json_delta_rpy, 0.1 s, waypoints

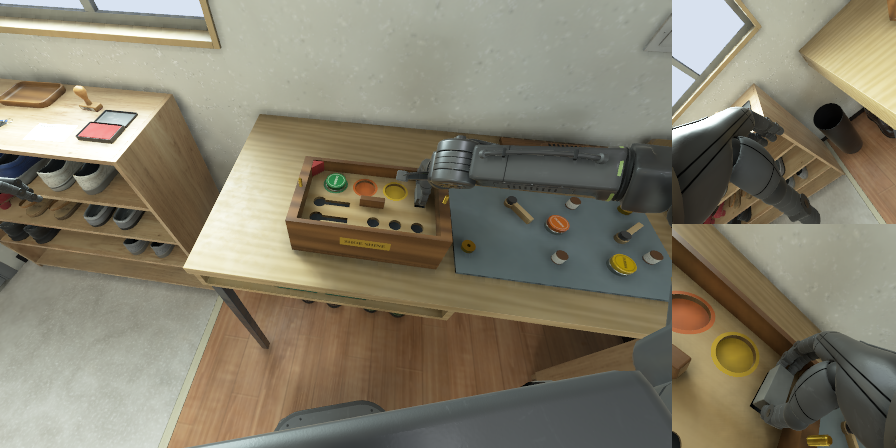R 544 -270 985, 0 0 -100, 95 -31 0, 41, tips 12 14 104, 20 67 105, 5 67 105, -9 36 47, -18 35 43. L 500 479 1091, 0 0 -100, -97 26 0, 81, tips 13 10 103, 18 -89 104, 3 -90 105, -11 -90 102, -24 -88 86. Base. Head -9 54. Camera 126 -10 1495, 57 -9 -81, -15 -99 0

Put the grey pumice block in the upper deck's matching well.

{"right": {"position": {"x": 0.0, "y": 0.0, "z": -4.0}, "rotation": {"roll": -2.3, "pitch": 0.4, "yaw": 0.5}, "grip": 0.33, "thumb": {"thumb_x": 0.7, "thumb_y": 18.0, "thumb_z": -3.9}, "index": {"index_x": -1.3, "index_y": -8.3, "index_z": -1.0}, "middle": {"middle_x": 0.2, "middle_y": -8.3, "middle_z": -1.9}, "ring": {"ring_x": -0.3, "ring_y": 0.3, "ring_z": -0.1}, "little": {"little_x": 0.3, "little_y": 0.0, "little_z": 0.0}}, "left": {"position": {"x": 0.1, "y": 0.0, "z": 0.1}, "rotation": {"roll": 0.2, "pitch": 0.2, "yaw": 0.7}}, "head": {"pan": 0.1, "tilt": -0.1}}
